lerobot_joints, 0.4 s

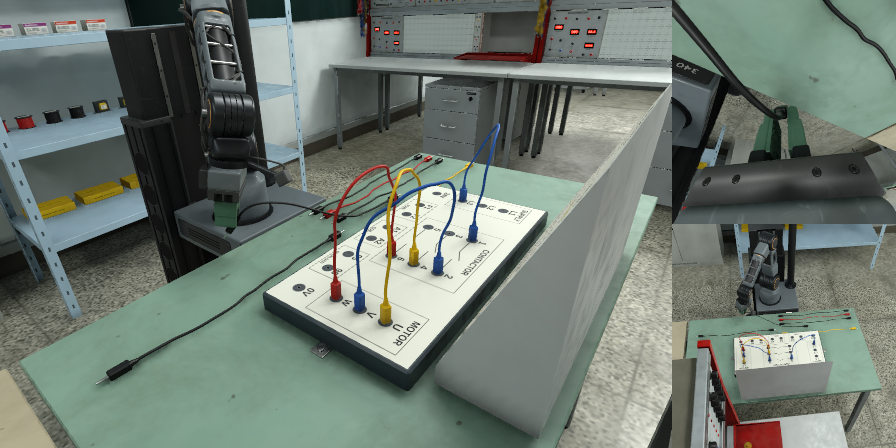R joints 34 -7 132 -14 54 -70, 289 -197 92, -9 -17 -98, 70 -72 6, 12. Torso joints 341. Base. Camera 906 -589 431, -59 66 -46, 76 64 -5
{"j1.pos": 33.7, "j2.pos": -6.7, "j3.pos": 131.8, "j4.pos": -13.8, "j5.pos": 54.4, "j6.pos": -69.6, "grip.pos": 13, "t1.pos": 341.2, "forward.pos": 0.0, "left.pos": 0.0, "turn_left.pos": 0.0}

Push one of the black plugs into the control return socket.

{"j1.pos": 42.8, "j2.pos": 1.0, "j3.pos": 122.2, "j4.pos": 1.2, "j5.pos": 53.6, "j6.pos": -75.7, "grip.pos": 0, "t1.pos": 341.2, "forward.pos": 0.0, "left.pos": 0.0, "turn_left.pos": 0.0}
